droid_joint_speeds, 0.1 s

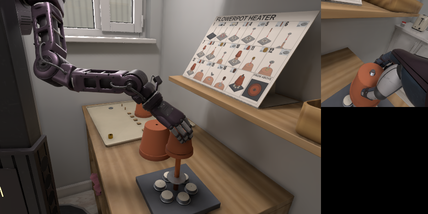R joints -38 6 107 76 35 -46 37, -235 -602 1031, 28 -35 -89, -73 -68 4, 54, tips 13 9 104, 18 76 106, 3 76 105, -11 71 102, -23 73 92. Torso joints 917. Base. Camera -762 -467 1319, 92 -13 -37, -12 -99 5

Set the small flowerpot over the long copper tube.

[0.04, 0.02, -0.03, -0.14, 0.01, 0.13, -0.07, 0.51, 0.000, 0.000, 0.000, 0.000, 0.000, 0.000, 0.000, 0.000, 0.000, 0.000, 0.000, 0.000, 0.000, 0.000, 0.000, -0.001, 0.000, 0.000, 0.00]
